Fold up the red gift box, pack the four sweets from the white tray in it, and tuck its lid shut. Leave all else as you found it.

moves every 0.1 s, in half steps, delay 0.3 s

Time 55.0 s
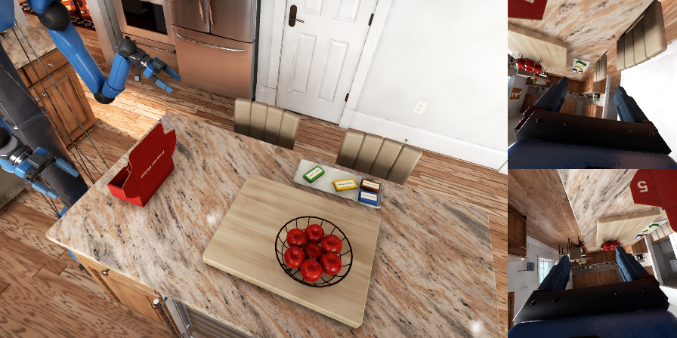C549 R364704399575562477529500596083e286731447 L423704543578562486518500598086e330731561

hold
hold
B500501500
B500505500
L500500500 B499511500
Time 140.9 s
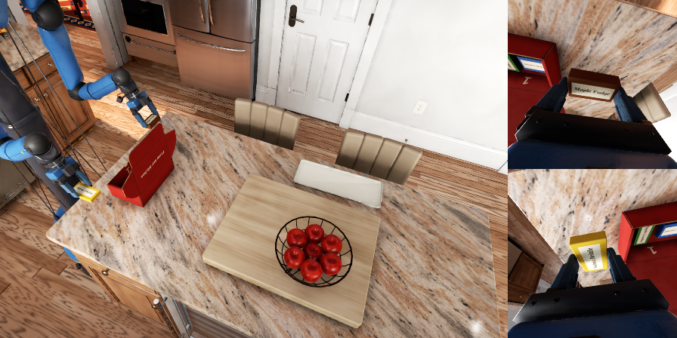C549 R346752431539591485536500593054e258735468 L387752538540591485535500594083e295735569

L515510442502500504500
L521514423503502508500
L526516402503502510500
L527518388503502508500
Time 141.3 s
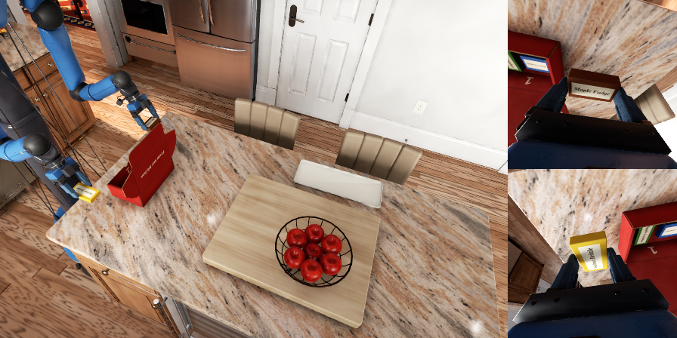C549 R346752431539591485536500593054e258735468 L389754529537592486535500594083e300735567

L518518383503502508500
L506516384
L491512396500500502500
L481510414
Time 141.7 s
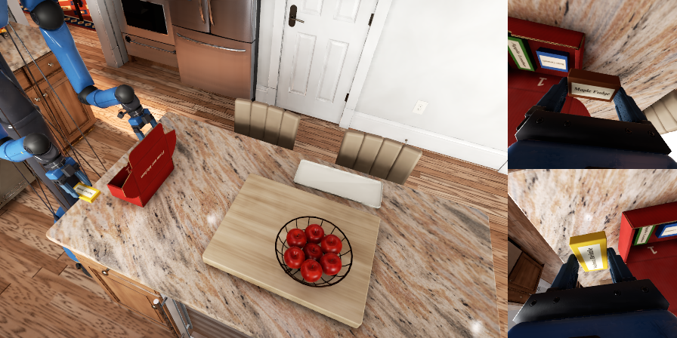C549 R347752431539591485536500593054e258735468 L394758507531594488536500593083e315733557

L482506438
L487504457
L495500478
hold
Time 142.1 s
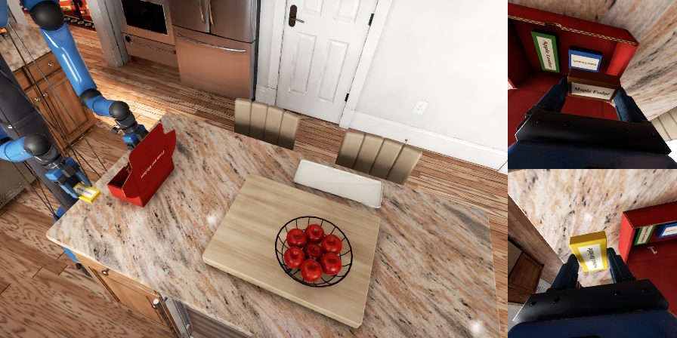C549 R346752431539591485536500593054e258735468 L391761488530595489536499593083e319730548

hold
hold
hold
hold
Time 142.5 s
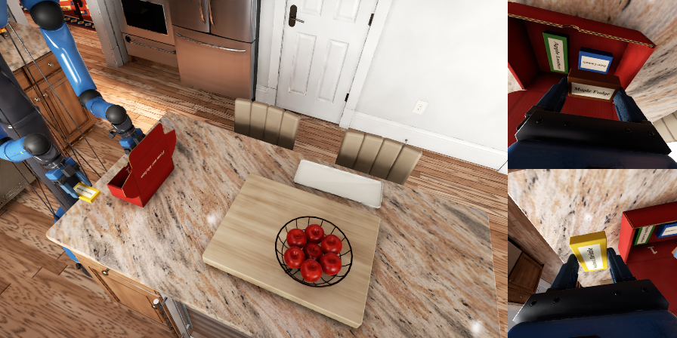C549 R346752431539591485536500593054e258735468 L391761485531595488536500593083e320730546

hold
L500500502
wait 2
L498498500
hold
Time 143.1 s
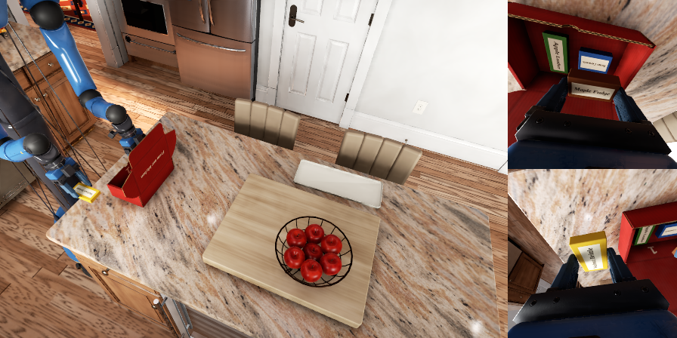C549 R346752431539591485536500593054e258735468 L391761485531594488536500593083e320730547

L500510500
L504532500
L506548499
L506558497
L504556498
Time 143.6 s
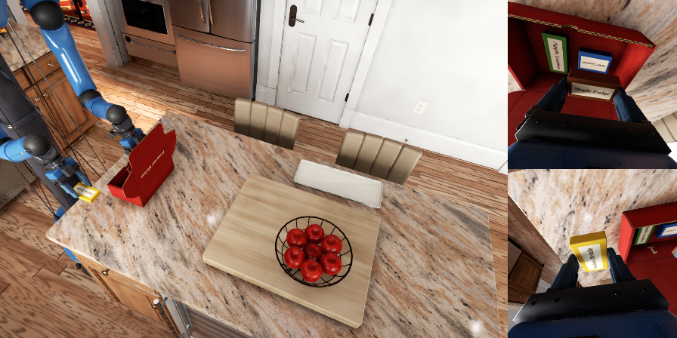C549 R346752431539591485536500593054e258735468 L391763485531594488537500593083e319730547

L502546500
L500530500500500500511
hold
L498500500
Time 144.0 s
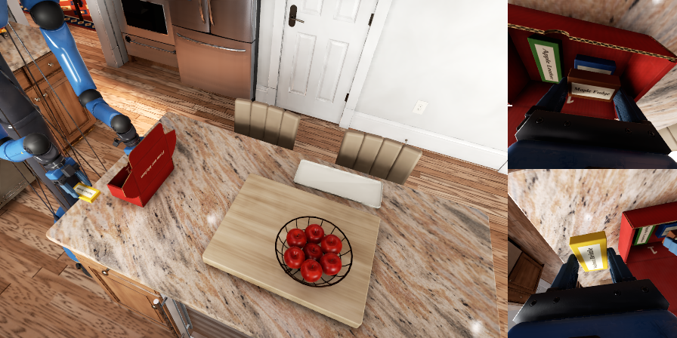C549 R346752431539591485536500593054e258735468 L392775485530595488537500593083e319730548

hold
hold
hold
hold
